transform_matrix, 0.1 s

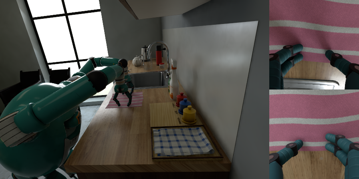R 384 226 17, 1 1 -100, 100 0 1, 46, tips 0 -32 145, 12 31 146, -12 31 147. L 383 423 17, 1 0 -100, -100 -1 -1, 46, tips 0 32 145, 12 -31 146, -12 -31 146. Base. Camera 570 -633 456, -11 92 -37, 99 7 -11
right matrix: 0.003 1.000 0.013 0.384 1.000 -0.003 0.009 0.226 0.009 0.013 -1.000 0.017; gripper: 0.046; thumb: 0.000 -0.032 0.145; index: 0.012 0.031 0.146; middle: -0.012 0.031 0.147
left matrix: 0.013 -1.000 0.007 0.383 -1.000 -0.013 0.000 0.423 0.000 -0.007 -1.000 0.017; gripper: 0.046; thumb: 0.000 0.032 0.145; index: 0.012 -0.031 0.146; middle: -0.012 -0.031 0.146
base: 0.000 0.000 0.000

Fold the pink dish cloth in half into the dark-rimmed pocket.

right matrix: 0.002 1.000 0.010 0.385 1.000 -0.002 0.007 0.227 0.007 0.010 -1.000 0.013; gripper: 0.040; thumb: 0.000 -0.028 0.145; index: 0.012 0.027 0.146; middle: -0.012 0.027 0.147
left matrix: 0.013 -1.000 0.002 0.383 -1.000 -0.013 -0.002 0.423 0.002 -0.002 -1.000 0.014; gripper: 0.040; thumb: 0.000 0.028 0.145; index: 0.012 -0.027 0.146; middle: -0.012 -0.027 0.146
